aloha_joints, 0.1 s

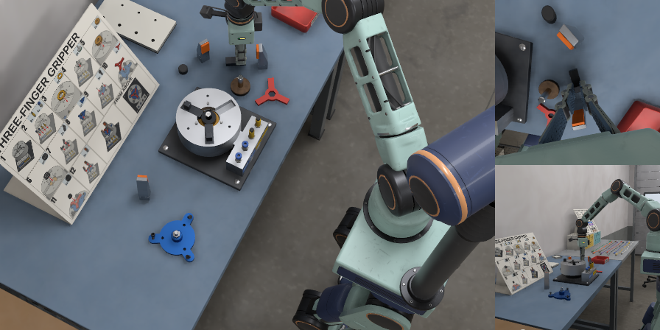R joints 42 57 24 81 -27 48 -41, 548 -268 42, -1 0 -100, 52 -85 0, 13. Torso joints 408. Base. Camera 49 682 1849, 17 -35 -92, -89 -47 1
[0.738, 0.993, 0.417, 1.407, -0.473, 0.845, -0.719, 0.10, 0.408, 0.000, 0.000, 0.000]

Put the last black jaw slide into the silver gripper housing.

[0.750, 0.920, 0.447, 1.450, -0.465, 0.882, -0.764, 0.00, 0.408, 0.000, 0.000, 0.000]
